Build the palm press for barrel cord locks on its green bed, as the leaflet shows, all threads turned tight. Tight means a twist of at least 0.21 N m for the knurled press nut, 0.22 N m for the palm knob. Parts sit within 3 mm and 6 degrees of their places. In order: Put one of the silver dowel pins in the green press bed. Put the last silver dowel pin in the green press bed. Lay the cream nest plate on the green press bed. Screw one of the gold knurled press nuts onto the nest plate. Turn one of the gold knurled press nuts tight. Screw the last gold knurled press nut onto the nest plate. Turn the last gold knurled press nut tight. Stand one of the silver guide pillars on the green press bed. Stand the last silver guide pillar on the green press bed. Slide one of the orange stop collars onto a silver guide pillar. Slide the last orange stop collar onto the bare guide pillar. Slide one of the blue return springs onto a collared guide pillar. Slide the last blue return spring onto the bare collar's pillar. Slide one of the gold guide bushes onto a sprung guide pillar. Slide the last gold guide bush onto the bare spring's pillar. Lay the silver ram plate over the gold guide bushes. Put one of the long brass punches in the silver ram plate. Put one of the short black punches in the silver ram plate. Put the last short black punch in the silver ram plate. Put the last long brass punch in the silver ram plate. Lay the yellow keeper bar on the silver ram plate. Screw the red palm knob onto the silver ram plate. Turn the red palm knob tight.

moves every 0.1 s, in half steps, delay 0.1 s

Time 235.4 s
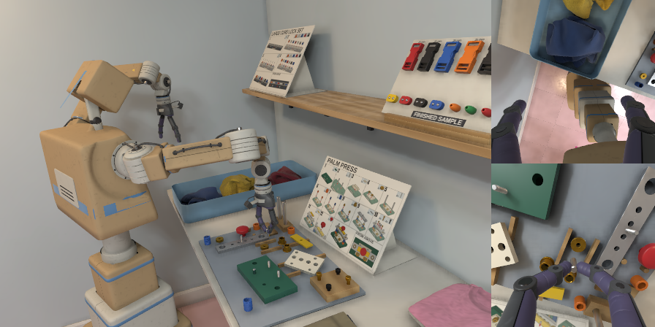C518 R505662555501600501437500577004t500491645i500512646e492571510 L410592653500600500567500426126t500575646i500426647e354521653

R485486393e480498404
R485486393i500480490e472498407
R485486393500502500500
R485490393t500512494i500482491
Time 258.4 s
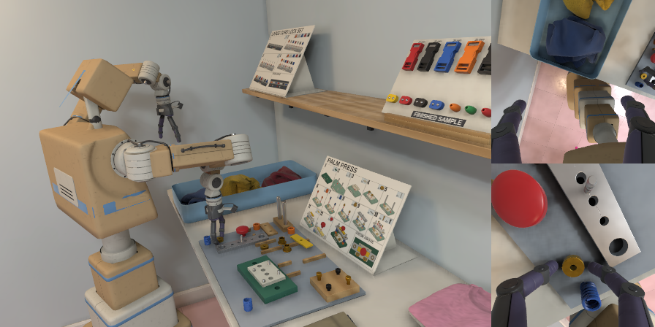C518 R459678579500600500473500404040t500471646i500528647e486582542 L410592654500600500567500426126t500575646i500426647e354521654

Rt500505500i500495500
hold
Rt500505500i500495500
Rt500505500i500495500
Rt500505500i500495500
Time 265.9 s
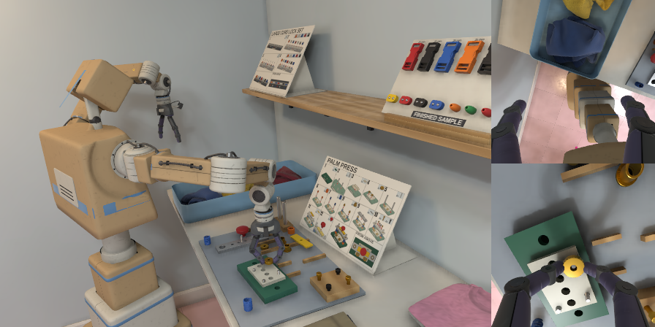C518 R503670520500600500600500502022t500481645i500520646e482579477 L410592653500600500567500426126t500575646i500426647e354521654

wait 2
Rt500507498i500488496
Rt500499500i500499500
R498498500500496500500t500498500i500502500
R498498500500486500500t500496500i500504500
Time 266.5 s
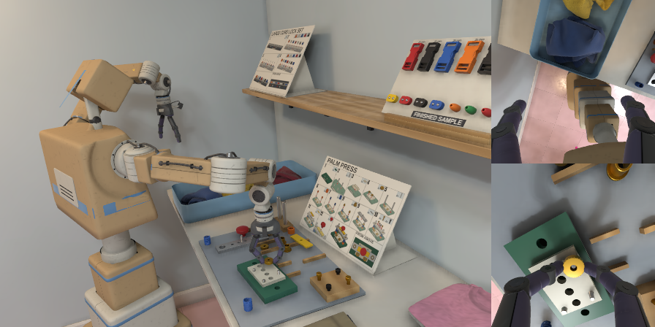C518 R503670520500600500600500491025t500480646i500521646e482579477 L410592653500600500567500426126t500575646i500426647e354521654

R498498500500448500500t500495500i500505500
R498496500500410500500t500494500i500505500
R498496500500390500500t500496500i500503500
R496496500500388500500e505494505
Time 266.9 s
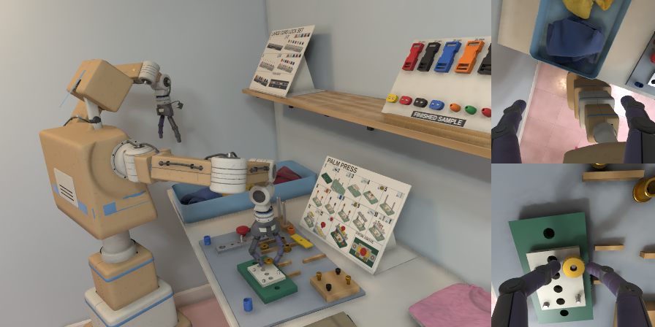C518 R504670520500600500593500536035t500474646i500526647e482579477 L410592653500600500567500426126t500575646i500426647e354521654

R496496500500386500500
R498496502500384500500
R498496500500386500500
R498496500500384500500
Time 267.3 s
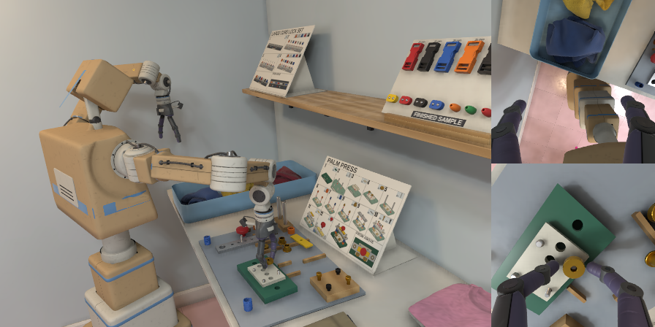C518 R504670520500600500537500593037t500473646i500526647e483578477 L410592653500600500567500426126t500575646i500426647e354521654

R498496498500386500500e504492503
R498496500500384500500
R498496500500386500500
R496496500500384500500
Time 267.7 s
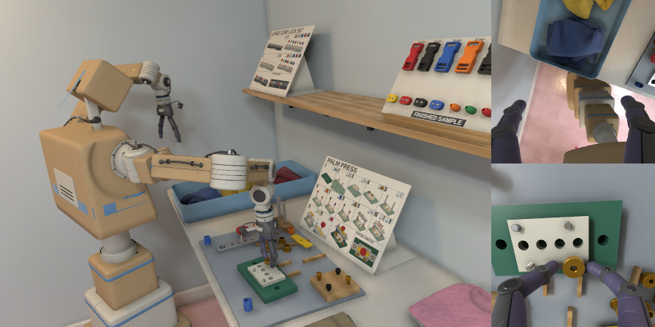C518 R504670520500600500457500590037t500473646i500526647e483577477 L410592653500600500567500426126t500575646i500426647e354521654

R498496500500386500500
R498496500500384500500
R498496500500384500500
R498496500500386498500e504494503
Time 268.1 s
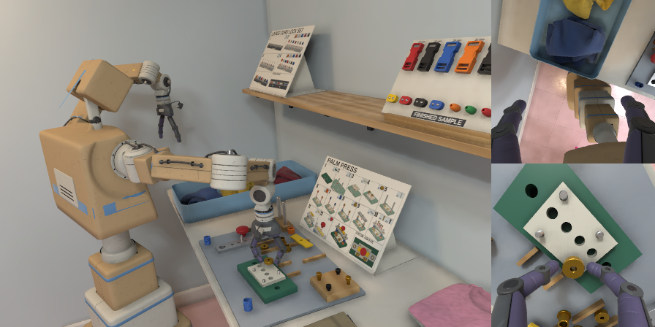C518 R504670520499600500408500538037t500473646i500526647e483577477 L410592653500600500567500426126t500575646i500426647e354521654

R498496500500386498500
R496496500500386500500
R496496499500384500500
R498496500500384500500
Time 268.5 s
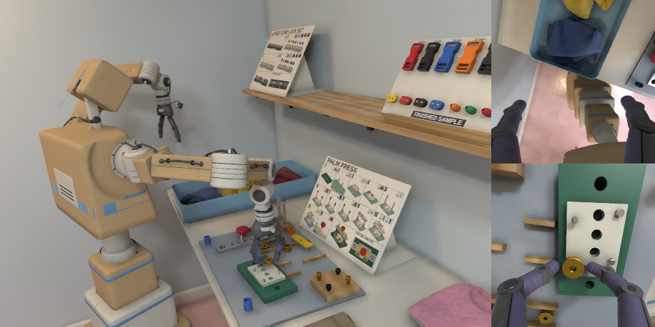C518 R504670520500600499414500449037t500473646i500526647e483577478 L410592653500600500567500426126t500575646i500426647e354521654

R498496500500386500500e502492504
R498496500500386500500
R498496500500386500500
R496496500500384500500
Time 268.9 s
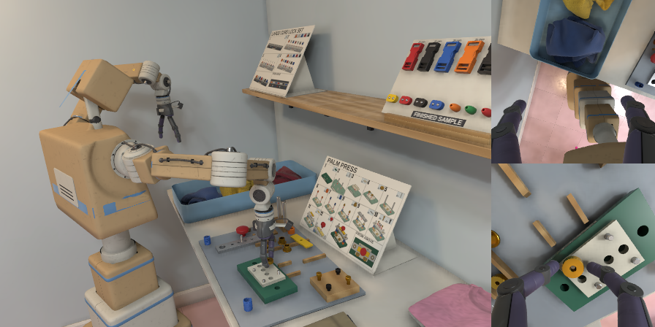C518 R504669520500600500468500405037t500473646i500526647e483576478 L410592653500600500567500426126t500575646i500426647e354521654

R496496500500384500500
R498496500500386500500
R498496500500384500500e500492504
R498496500500390500500
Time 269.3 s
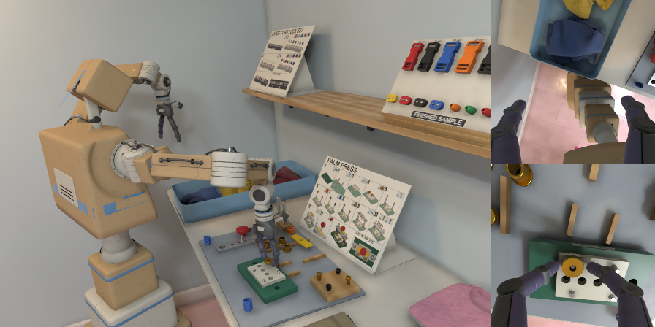C518 R504669521500600500549500413037t500473646i500526647e483576478 L410592653500600500567500426126t500575646i500426647e354521654

R498496500500432500500
R498496498500474500500
hold
hold
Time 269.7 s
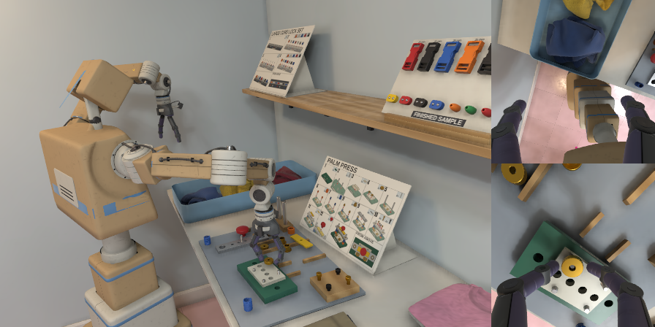C518 R504669520500600500586500449037t500473646i500526647e483575478 L410592654500600500567500426126t500575646i500426647e354521654

R496496500500502500500t500504500i500495500
hold
R496498502500504500500t500504500i500495500
R496498502500514500500t500504500i500495500
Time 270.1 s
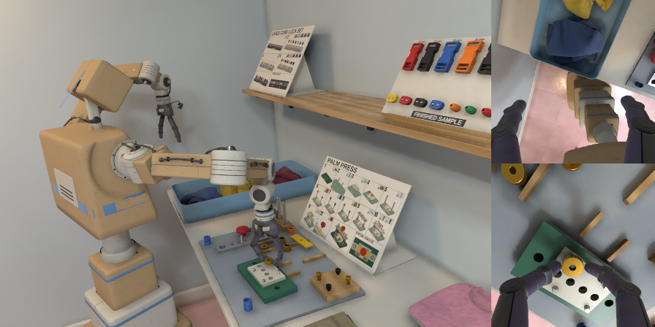C518 R504669520500600500586500448030t500476646i500523647e483575478 L410592653500600500567500426126t500575646i500426647e354521654

R496496500500552500500t500504500i500495500
R496496499500590500500t500504500i500500499
R496496500500610500500t500499500i500498499
R498496500500616500500t500505498i500490496
